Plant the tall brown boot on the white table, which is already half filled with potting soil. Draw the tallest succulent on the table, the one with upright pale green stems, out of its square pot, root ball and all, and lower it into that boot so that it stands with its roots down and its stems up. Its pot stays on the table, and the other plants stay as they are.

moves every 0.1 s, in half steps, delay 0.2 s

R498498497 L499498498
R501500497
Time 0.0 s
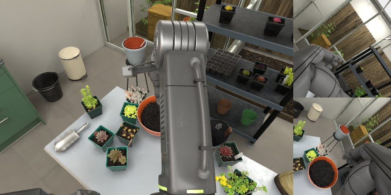C548 R505586334500600501485499599080t513490603i518589604m503590605r489590602l476588586e507581248 L372598373599492512511488401081t513510603i518411604m503411605r489410602l476412586e313666313

R507502503501500502500
R517510510503502505500e521514513 L499500496
R528518524504502509500e536524522
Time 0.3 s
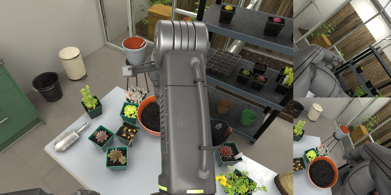C548 R505586334500600501485499599080t513490603i518589604m503590605r489590602l476588586e507581248 L372598373599492512511488401081t513510603i518411604m503411605r489410602l476412586e313666314

R542530537507502514500e553538532
R553542551508504519500e565552543
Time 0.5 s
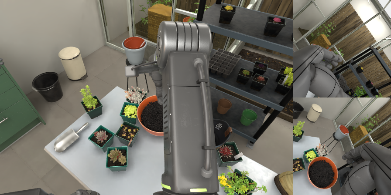C548 R507587336498600502486498599080t513490603i518589604m503590605r489590602l476588586e510583249 L372598372599492512511488401081t513510603i518411604m503411605r489410602l476412586e313666313

R561556565508506523500e575568554
R563572580509506528500e579582567
